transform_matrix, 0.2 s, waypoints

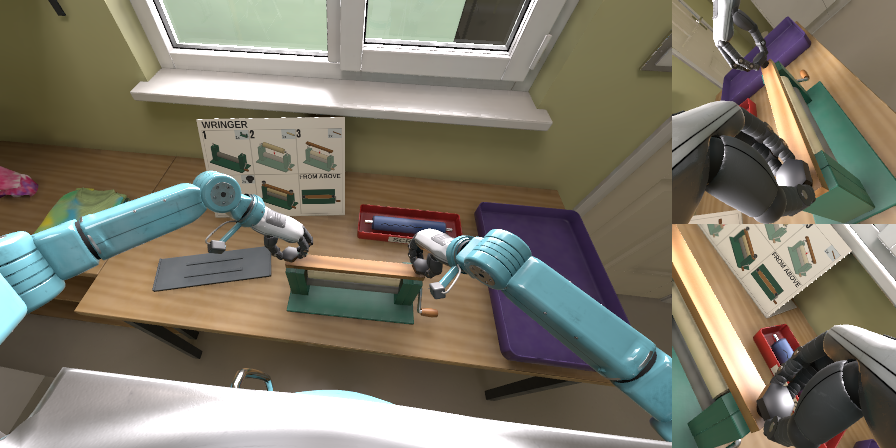R 423 -147 922, -1 1 -100, 91 42 -1, 25, tips 8 26 124, 22 66 126, 4 66 125. L 423 146 922, 0 0 -100, -15 99 0, 26, tips 21 -26 124, 20 -69 125, 4 -66 125. Base. Head 6 54. Camera 103 7 1495, 58 6 -81, 11 -99 0
right matrix: -0.424 0.906 -0.008 0.423 0.906 0.424 0.005 -0.147 0.008 -0.005 -1.000 0.922; gripper: 0.025; thumb: 0.008 0.026 0.124; index: 0.022 0.066 0.126; middle: 0.004 0.066 0.125
left matrix: -0.989 -0.147 -0.001 0.423 -0.147 0.989 -0.001 0.146 0.001 0.000 -1.000 0.922; gripper: 0.026; thumb: 0.021 -0.026 0.124; index: 0.020 -0.069 0.125; middle: 0.004 -0.066 0.125
base: 0.000 0.000 0.000
head: 0.105 0.944

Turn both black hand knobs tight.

right matrix: -0.346 0.938 -0.001 0.423 0.938 0.346 0.004 -0.147 0.004 0.001 -1.000 0.923; gripper: 0.009; thumb: 0.021 0.048 0.117; index: 0.020 0.050 0.121; middle: 0.004 0.060 0.123
left matrix: -0.997 -0.074 -0.008 0.422 -0.074 0.997 -0.006 0.146 0.009 -0.005 -1.000 0.923; gripper: 0.011; thumb: 0.017 -0.062 0.109; index: 0.020 -0.043 0.115; middle: 0.005 -0.056 0.121
